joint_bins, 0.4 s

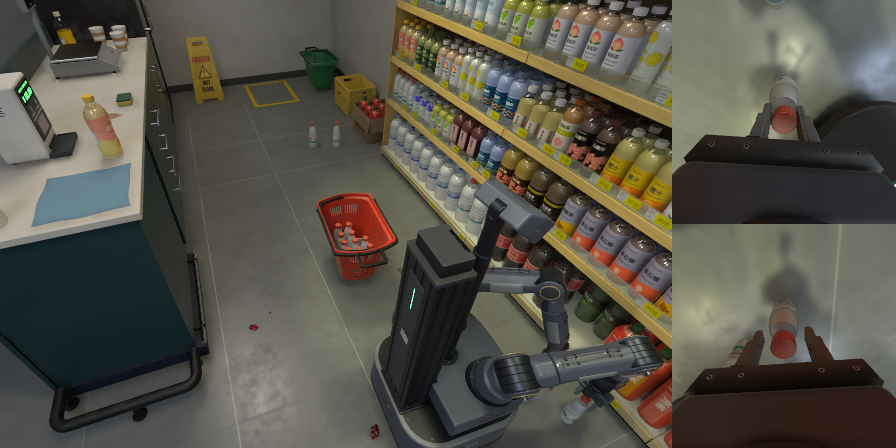R joints 9 69 -6 84 -34 26 20, 506 -242 176, 0 0 -100, 0 -100 0, 58. L joints -42 86 -10 83 -14 25 -7, 391 -106 177, 0 0 -100, -86 -50 0, 33. Torso joints 33. Base. Camera -628 -548 1664, 24 71 -66, 95 -31 0

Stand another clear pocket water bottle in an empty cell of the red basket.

129 128 128 127 128 128 127 58 128 129 128 127 128 128 128 53 128 128 128 128
